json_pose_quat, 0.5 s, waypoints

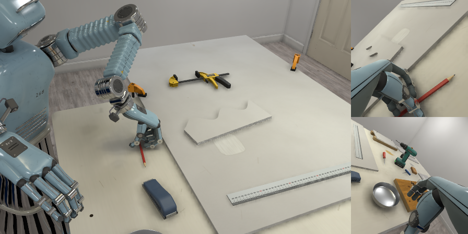R 549 -359 1051, 0 0 -100, 100 -6 0, 108, tips 16 23 126, 25 155 127, 7 155 127, -11 156 122, -28 156 103. L 537 78 863, -23 -17 -96, -76 -58 29, 19, tips 21 -43 128, 23 -87 121, 5 -69 100, -10 -62 90, -20 -66 114. Camera 965 -702 1590, -31 76 -57, 92 40 2
{"right": {"position": [0.549, -0.359, 1.051], "rotation": [0.000, 0.726, 0.687, 0.001], "gripper": 0.108, "thumb": [0.016, 0.023, 0.126], "index": [0.025, 0.155, 0.127], "middle": [0.007, 0.155, 0.127], "ring": [-0.011, 0.156, 0.122], "little": [-0.028, 0.156, 0.103]}, "left": {"position": [0.537, 0.078, 0.863], "rotation": [0.129, 0.888, -0.437, -0.065], "gripper": 0.019, "thumb": [0.021, -0.043, 0.128], "index": [0.023, -0.087, 0.121], "middle": [0.005, -0.069, 0.100], "ring": [-0.010, -0.062, 0.090], "little": [-0.020, -0.066, 0.114]}}

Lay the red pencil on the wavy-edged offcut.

{"right": {"position": [0.549, -0.360, 1.051]}, "left": {"position": [0.538, 0.078, 0.859], "rotation": [0.129, 0.888, -0.438, -0.064], "gripper": 0.018, "thumb": [0.020, -0.046, 0.128], "index": [0.023, -0.088, 0.122], "ring": [-0.010, -0.063, 0.090], "little": [-0.017, -0.064, 0.110]}}
